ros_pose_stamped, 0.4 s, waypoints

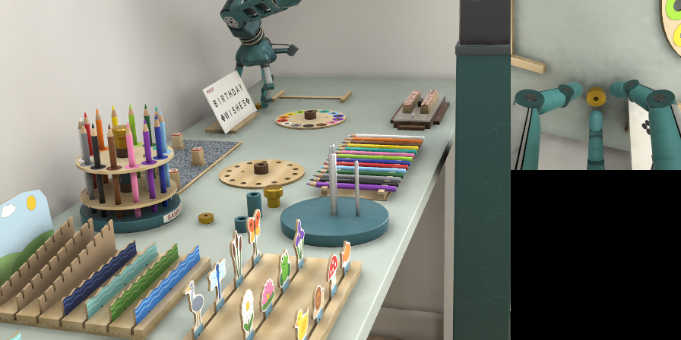R 444 -326 22, 0 0 -100, 23 97 0, 39, tips 0 -28 153, 24 14 152, -24 14 152. Base. Camera -179 1640 515, 30 -90 -31, -95 -29 -6
pose: {position: {x: 0.4436, y: -0.3260, z: 0.0221}, orientation: {x: 0.116, y: 0.993, z: 0.000, w: 0.000}}
gripper: {position: 0.0393}
thumb: {thumb_x: 0.0000, thumb_y: -0.0277, thumb_z: 0.1527}
index: {index_x: 0.0244, index_y: 0.0141, index_z: 0.1521}
middle: {middle_x: -0.0241, middle_y: 0.0139, middle_z: 0.1522}
base: {forward: 0.0000, left: 0.0000, turn_left: 0.000}

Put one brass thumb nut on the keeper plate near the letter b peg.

pose: {position: {x: 0.4440, y: -0.3263, z: 0.0162}, orientation: {x: 0.116, y: 0.993, z: 0.000, w: 0.001}}
gripper: {position: 0.0401}
index: {index_x: 0.0243, index_y: 0.0142, index_z: 0.1525}
middle: {middle_x: -0.0244, middle_y: 0.0143, middle_z: 0.1525}
base: {forward: -0.0001, left: 0.0000, turn_left: -0.001}
